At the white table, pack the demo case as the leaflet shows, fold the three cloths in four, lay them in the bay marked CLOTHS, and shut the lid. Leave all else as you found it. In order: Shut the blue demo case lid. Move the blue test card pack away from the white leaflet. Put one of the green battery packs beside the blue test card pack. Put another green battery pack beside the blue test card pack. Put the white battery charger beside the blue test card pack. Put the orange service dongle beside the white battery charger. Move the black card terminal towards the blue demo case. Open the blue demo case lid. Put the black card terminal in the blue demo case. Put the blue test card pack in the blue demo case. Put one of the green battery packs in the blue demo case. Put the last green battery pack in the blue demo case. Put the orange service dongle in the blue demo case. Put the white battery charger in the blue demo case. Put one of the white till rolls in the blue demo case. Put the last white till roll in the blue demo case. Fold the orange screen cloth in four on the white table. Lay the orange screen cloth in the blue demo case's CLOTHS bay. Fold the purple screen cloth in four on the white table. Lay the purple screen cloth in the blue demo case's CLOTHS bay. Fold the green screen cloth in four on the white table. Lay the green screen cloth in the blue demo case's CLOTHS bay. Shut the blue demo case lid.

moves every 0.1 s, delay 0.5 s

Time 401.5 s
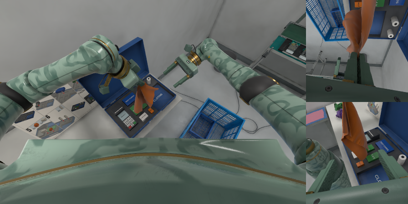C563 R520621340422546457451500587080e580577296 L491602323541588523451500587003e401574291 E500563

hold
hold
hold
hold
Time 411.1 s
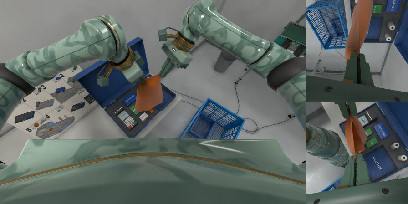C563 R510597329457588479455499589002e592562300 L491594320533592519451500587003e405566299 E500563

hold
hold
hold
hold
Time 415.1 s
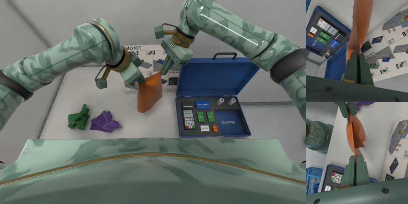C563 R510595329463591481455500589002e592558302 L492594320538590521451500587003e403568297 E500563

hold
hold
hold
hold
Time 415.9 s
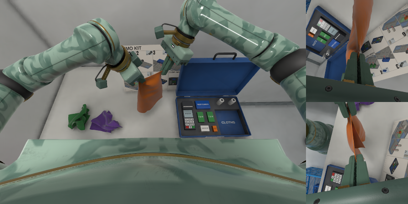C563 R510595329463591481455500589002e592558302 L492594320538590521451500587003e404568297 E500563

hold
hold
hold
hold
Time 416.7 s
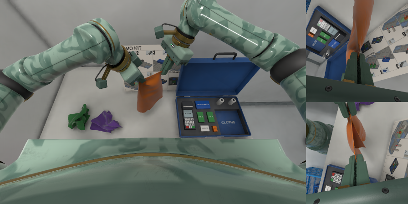C563 R510595329463591481455500589002e592558302 L492594320538590521451500587003e404568297 E500563

hold
hold
hold
L499499499500500500517
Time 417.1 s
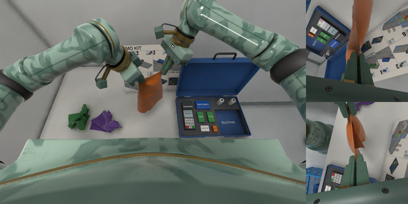C563 R510595329463591481455500589002e592558302 L492594320538590521451500587003e404568297 E500563

hold
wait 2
L501500500500500500520
hold
L500500499
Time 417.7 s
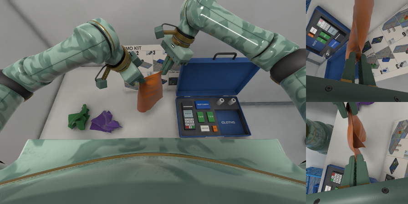C563 R510595329463591481455500589002e592558302 L492594320538590521451500587008e403568297 E500563

hold
hold
hold
hold
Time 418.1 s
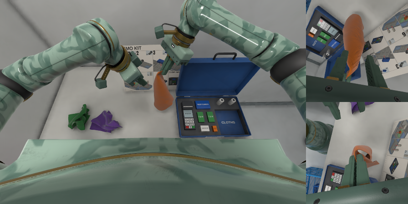C563 R510595329463591481455500589002e592558302 L492593320538590521451500587040e403568297 E500563

hold
hold
hold
hold
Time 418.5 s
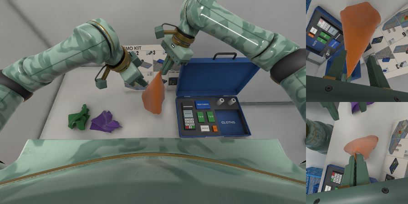C563 R510595329463591481455500589002e592558302 L492594320538590521451500587040e403568297 E500563

L497498499500497501500
R501500499500501500500 L493497499499494501503
R502500497500502499500 L488495498499490501500
R502500496501502499500 L484493497498486502500
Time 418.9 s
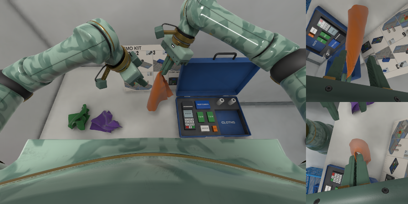C563 R510595329463591481455500589002e592558302 L492594320538590521451500587040e403568297 E500563

R502500496501502499500 L483494497497484503500
R503500496500503499500 L484497497496483503503
R503500497500504499500 L487501498495483503500
R503500496500503499500 L490504499495483503500
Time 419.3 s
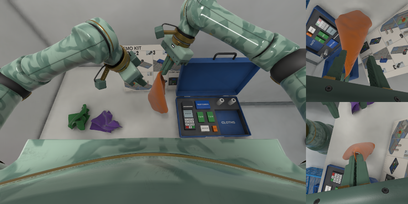C563 R511595329462591481456500590002e592558301 L490593320536591522448500585043e402567297 E500563

R502500496500503499500 L491506499494483503500
R502500496501503499500 L492507499494483503500
R502500496501503499500 L493507499494483502500
R503500496501503498500 L493507498494483502503
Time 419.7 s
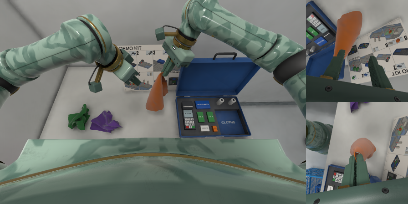C563 R511595328463592483459500591002e594558301 L484591319528592526431501573046e399560298 E500563

R503500496500503498500 L492507498494484503500
R503500496500504499500 L492507498494484503500
R502500496501504499500 L493507498494483502500
R502500495501503499500 L493507498494483502500e502498502
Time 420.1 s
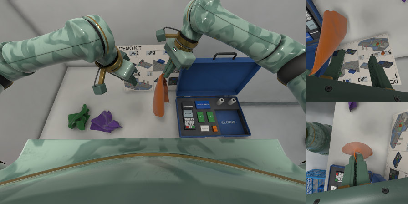C563 R513595326464592486464500593002e596558300 L479594319516596523413503549046e399556299 E500563

R502499495500503499500 L494507498493484501500
R503500496500504498500 L494508498493484500500
R503500496500503498500 L494510498493484499503
R503500496500503499500 L495511497493484498500
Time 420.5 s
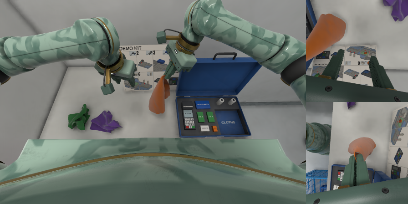C563 R514595324466593488468500595002e597557299 L476596318508598518404503528049e400553301 E500563

R502500496500504499500 L496511497493484497500
R502500495500503499500 L497511497492484496500
R503500495500503499500 L496511498492484496500
R503501495500503499500 L496511498493484496500
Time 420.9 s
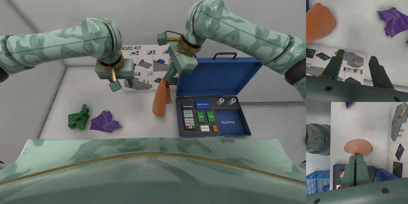C563 R515595322467594491475500597002e599556299 L472600318502600508400502499049e400552301 E500563

R503501496501504499500 L497511498493484496500
R503500496501504499500 L497511498493484496500
R503500495500503499500 L497511498493484496500
R503500495500503499500 L497511498492484497503
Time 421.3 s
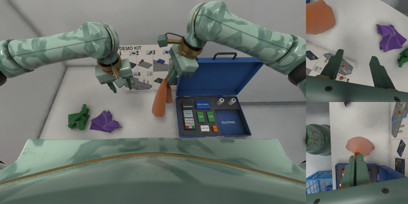C563 R516595321468595493479500598002e600556298 L471605317505600497404504474052e398554299 E500563

R503500496500503499500 L497510498492484497500
R503500496500503499500 L497511498493485496500
R502500496500503499500 L497512498494485495500
R502500496500503499500 L498512497494485493500
